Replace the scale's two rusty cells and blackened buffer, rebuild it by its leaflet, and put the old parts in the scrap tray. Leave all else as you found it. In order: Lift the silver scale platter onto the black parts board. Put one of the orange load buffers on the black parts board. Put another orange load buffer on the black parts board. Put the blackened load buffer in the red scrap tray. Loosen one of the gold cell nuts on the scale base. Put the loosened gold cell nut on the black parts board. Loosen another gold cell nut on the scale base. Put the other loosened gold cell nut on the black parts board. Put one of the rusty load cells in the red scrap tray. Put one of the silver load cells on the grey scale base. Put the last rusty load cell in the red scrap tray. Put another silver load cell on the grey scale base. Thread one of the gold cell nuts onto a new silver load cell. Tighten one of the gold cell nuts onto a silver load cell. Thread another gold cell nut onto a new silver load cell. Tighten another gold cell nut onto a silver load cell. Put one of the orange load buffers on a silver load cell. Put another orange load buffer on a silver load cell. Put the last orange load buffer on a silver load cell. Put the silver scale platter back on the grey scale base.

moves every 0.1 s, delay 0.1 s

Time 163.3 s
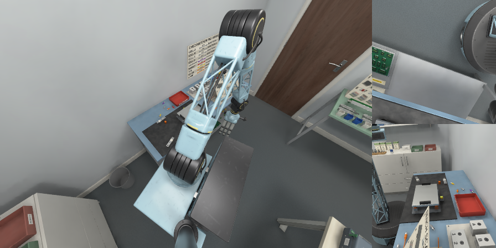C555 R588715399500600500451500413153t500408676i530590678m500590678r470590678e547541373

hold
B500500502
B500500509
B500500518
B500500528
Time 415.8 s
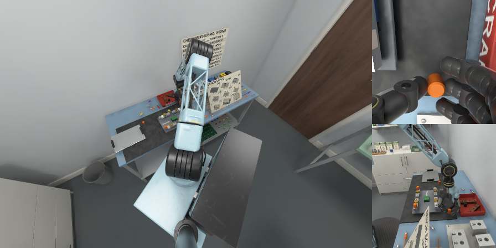C555 R486725479500600500456500590018t500481675i530516677m500522679r470514677e515569404

R501466473500532500500
R503480461500534500500
R503492455500531500500
R502503460499521500500
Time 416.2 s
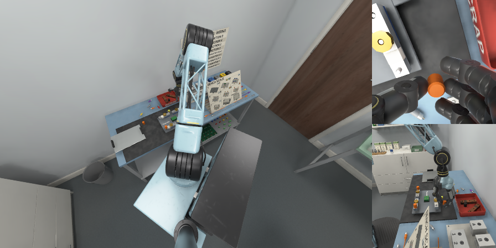C555 R487713467500600501497499600018t500481675i530516677m500522679r470513677e510554396

R502507473499511500500
R501507488499504500500
R500503496
hold
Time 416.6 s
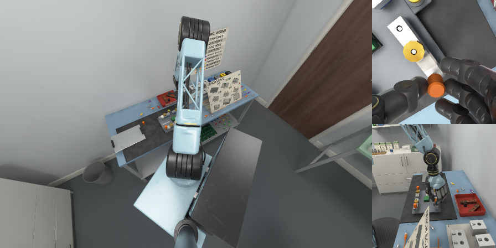C555 R488715457500600500513500599018t500481675i530515677m500522679r470513677e508552394

hold
hold
R500501500
R500503500502500500500
R500504500
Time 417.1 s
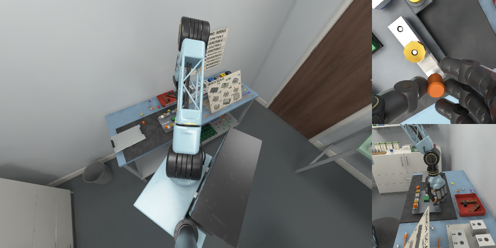C555 R488716457500600501513499599018t500481675i530515677m500522679r470513677e508552394

R500504500
R501504500
R501505500
R500505500
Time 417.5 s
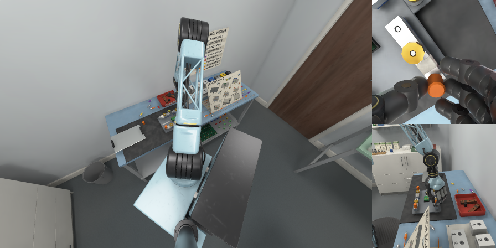C555 R488718457500600502513498599018t500481675i530515677m500522679r470513677e507553395

R499504500
R500504500
R500504500
R500504499t500502500m500495499
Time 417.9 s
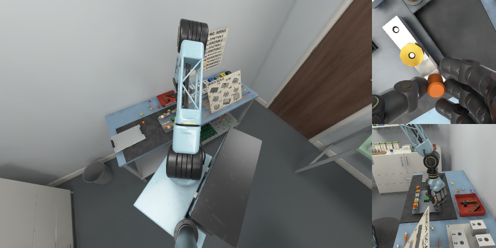C555 R488720458500600502513498599018t500481675i530515677m500522679r470513677e507554396

Rt500501500m500499500
Rt500499500i500501500m500501500r500501500
R500500500
Rt500499500i500502500m500501500r500502500
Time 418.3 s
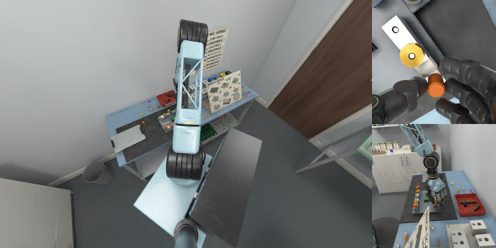C555 R488720457500600502513498599020t500480676i530516677m500523679r470514677e507554396

Rt500499500i500502500m500501500r500502500
Rt500495499i500505500m500505499r500506500
Rt500494500i500506501m500504499r500509501
Ri500506501m500502499r500508501
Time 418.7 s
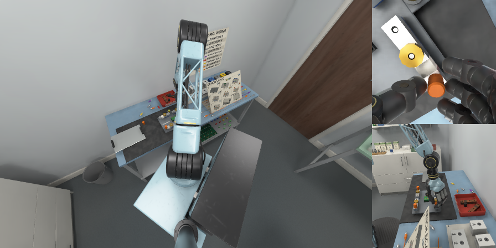C555 R488720458500600502513498599027t500476675i530520677m500527678r470519677e507554396

Ri500504501m500499500
Rm500498500r500503500
Rt500499500
Ri500501500r500501500
hold
Rt500499500
R500498500
R500489500
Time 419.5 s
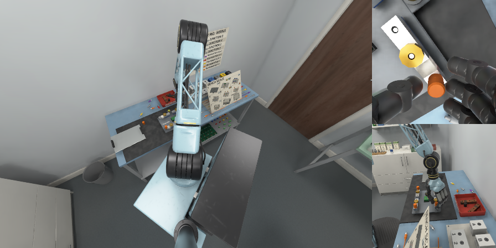C555 R488720458500600502513498599029t500473676i530525678m500525678r470525678e507554396

R499479499t500498500i500502500m500502500r500502500
R492472496
R482471492500499501500i500502500e497480485
R465478486500498500500e486482486
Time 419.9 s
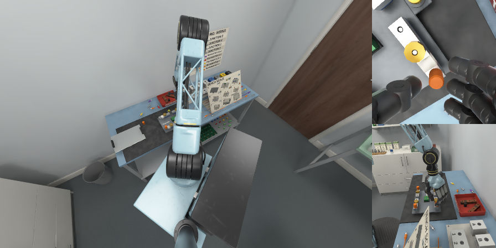C555 R486712457500600502512498599032t500472676i530526678m500527678r470526678e506547391

R452486479500497500500e474486489
R442494475499496500500
R440498473499495500500
R441500473499494500500
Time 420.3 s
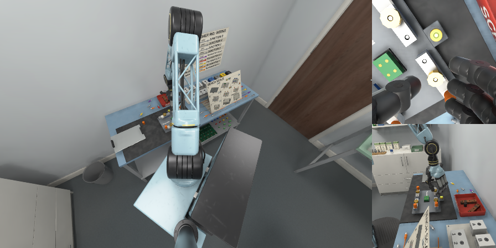C555 R467707448500600502508498600033t500471676i530527678m500527678r470526678e494542387

R441500473499494500500
R440500474499493500500
R440500474499493500500e466500493
R440500473500493500500e467501493
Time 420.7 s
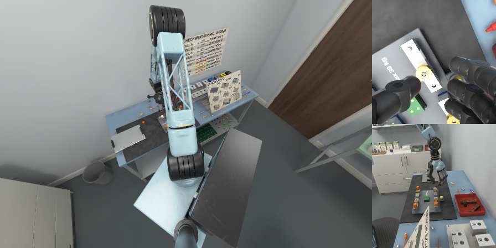C555 R442707437500600501499499600033t500471676i530527678m500527678r470526678e479542384

R441500473500494500500e466502492
R440502473499494500500
R441506474499495500500
R447514477500496500500
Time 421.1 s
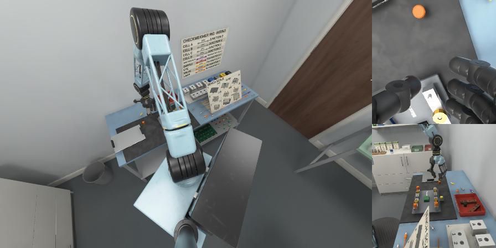C555 R418707426500600500490500600033t500471676i530527678m500527678r470526678e464544381

R456521480500497501500
R471525487
R486524494
R496516497
